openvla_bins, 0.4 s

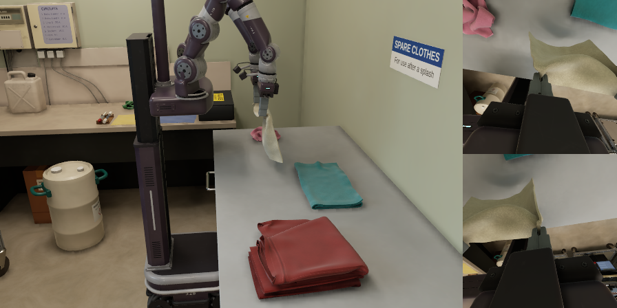R 118 -158 1555, -9 91 41, 5 42 -91, 4. L 109 -229 1730, 1 92 39, 5 39 -92, 4. Base. Camera 1534, -2 -92 -38

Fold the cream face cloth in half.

128 128 128 128 128 128 7 128 128 128 128 128 128 11 128 128 128
